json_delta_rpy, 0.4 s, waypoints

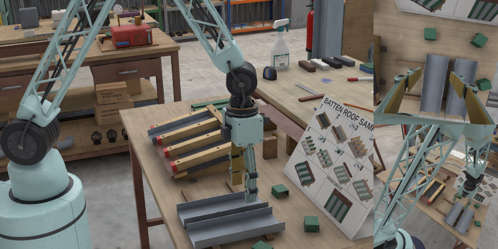R 276 -578 76, 0 0 -100, -72 -70 0, 99. Base. Camera -902 -1069 816, 80 46 -38, 47 -88 -6

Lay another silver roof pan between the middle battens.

{"arm": {"position": {"x": 2.6, "y": -0.2, "z": -22.3}, "rotation": {"roll": 0.3, "pitch": 0.1, "yaw": -0.5}}, "base": {"forward": -0.1, "left": -0.1, "turn_left": 0.0}}
